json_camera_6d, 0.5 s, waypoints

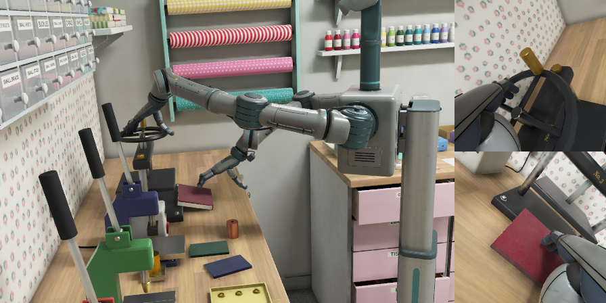R -18 143 1751, 0 95 30, -100 3 -8, 93, tips 16 -37 106, 21 130 99, 4 131 103, -12 131 100, -32 124 77. L -259 -53 1666, 14 94 30, 87 3 -49, 93, tips 14 37 105, 21 -130 99, 4 -132 103, -13 -133 99, -32 -124 76. Camera 1515, -6 -96 -27
{"right": {"position": [-0.018, 0.143, 1.751], "rotation": [0.080, 0.296, -0.952, -0.997, 0.027, -0.075], "gripper": 0.093, "thumb": [0.016, -0.037, 0.106], "index": [0.021, 0.130, 0.099], "middle": [0.004, 0.131, 0.103], "ring": [-0.012, 0.131, 0.100], "little": [-0.032, 0.124, 0.077]}, "left": {"position": [-0.259, -0.053, 1.666], "rotation": [0.472, -0.326, 0.819, 0.871, 0.028, -0.490], "gripper": 0.093, "thumb": [0.014, 0.037, 0.105], "index": [0.021, -0.130, 0.099], "middle": [0.004, -0.132, 0.103], "ring": [-0.013, -0.133, 0.099], "little": [-0.032, -0.124, 0.076]}}

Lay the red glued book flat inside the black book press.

{"right": {"position": [0.050, 0.173, 1.762], "rotation": [0.078, 0.272, -0.959, -0.990, 0.131, -0.044], "gripper": 0.093, "thumb": [0.015, -0.037, 0.105], "index": [0.021, 0.130, 0.099], "middle": [0.004, 0.131, 0.104], "ring": [-0.012, 0.132, 0.099], "little": [-0.032, 0.123, 0.077]}, "left": {"position": [-0.260, -0.052, 1.664], "rotation": [0.463, -0.329, 0.823, 0.875, 0.024, -0.483], "gripper": 0.093, "thumb": [0.015, 0.037, 0.106], "index": [0.021, -0.130, 0.099], "middle": [0.004, -0.132, 0.103], "ring": [-0.016, -0.129, 0.102], "little": [-0.032, -0.124, 0.076]}}
